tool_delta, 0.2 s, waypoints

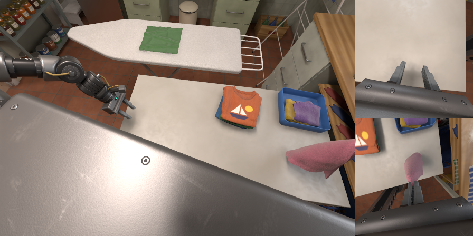R 543 409 116, 1 100 0, 98 -1 -20, 3. L -223 640 343, 49 86 -11, -22 0 -98, 43. Base. Camera 1529, 0 90 44, 100 0 0

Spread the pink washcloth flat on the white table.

R505462488501500500497 L500500500 B500500500
